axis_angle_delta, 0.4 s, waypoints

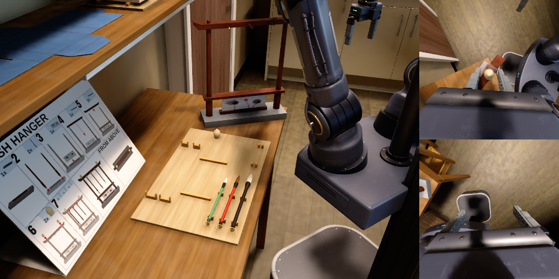R 369 -249 1039, 0 0 -100, 0 -100 0, 110. L 412 74 1170, 9 -36 -93, -97 -23 0, 38. Base. Camera -481 884 1498, 71 -42 -57, -51 -86 -1

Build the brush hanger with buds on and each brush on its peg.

right position: 0.0 0.0 0.0
left position: 0.0 0.1 2.3; rotation: 0.04 0.21 -0.98 0.5
